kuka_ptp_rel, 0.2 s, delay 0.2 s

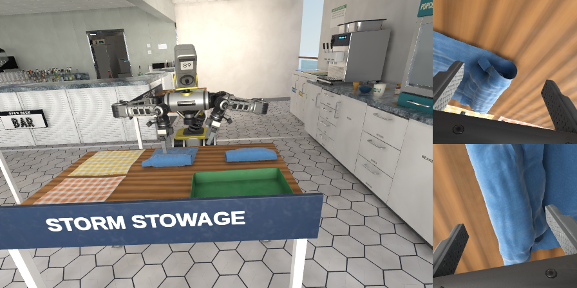R joints 95 27 -89 98 95 -93 -20, 436 -77 907, 0 0 -100, -100 0 0, 91. L joints 80 56 -69 116 100 -81 -21, 409 147 934, 8 -42 -91, 98 17 0, 92. Torso joints 322. Base. Camera 1579 246 1377, -93 -4 -38, -2 100 -6

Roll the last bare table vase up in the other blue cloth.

R: PTP_REL {A1 -1.36, A2 0.40, A3 -3.64, A4 1.95, A5 -1.79, A6 4.11, A7 1.68}
L: PTP_REL {A1 0.34, A2 -0.09, A3 0.19, A4 -0.10, A5 0.31, A6 -0.35, A7 0.11}
SET_torso({t1 -2.9})
